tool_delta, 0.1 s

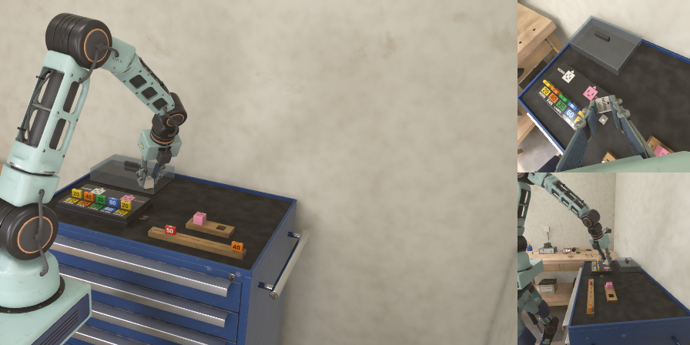R -260 626 1391, -27 86 43, 85 0 53, 26. Base. Camera 1700, 3 39 92, 100 -9 0

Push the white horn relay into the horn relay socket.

R543462527515501476474
